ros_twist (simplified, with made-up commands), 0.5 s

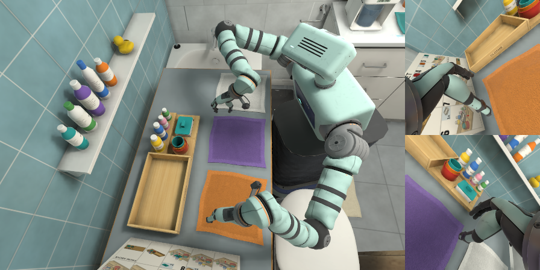R 484 -79 911, 0 0 -100, 94 -33 0, 45, tips 13 11 105, 17 68 105, 4 68 105. L 581 363 949, 0 0 -100, -99 16 0, 78, tips 12 7 104, 17 -82 106, 3 -85 105. Base. Camera 591 474 1693, 1 -50 -86, -98 18 -11

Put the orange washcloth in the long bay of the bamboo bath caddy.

right_twist: {linear: {x: 0.001, y: 0.002, z: 0.000}, angular: {x: 0.00, y: 0.00, z: 0.00}}
right_gripper: {position: 0.045}
right_thumb: {thumb_x: 0.000, thumb_y: 0.000, thumb_z: 0.000}
right_index: {index_x: 0.000, index_y: 0.000, index_z: 0.000}
right_middle: {middle_x: 0.000, middle_y: 0.000, middle_z: 0.000}
left_twist: {linear: {x: 0.001, y: 0.002, z: -0.001}, angular: {x: 0.00, y: 0.00, z: 0.00}}
left_gripper: {position: 0.078}
left_thumb: {thumb_x: 0.000, thumb_y: 0.000, thumb_z: 0.000}
left_index: {index_x: 0.000, index_y: 0.000, index_z: 0.000}
left_middle: {middle_x: 0.000, middle_y: 0.000, middle_z: 0.000}
cmd_vel: {linear: {x: 0.006, y: 0.006}, angular: {z: 0.058}}
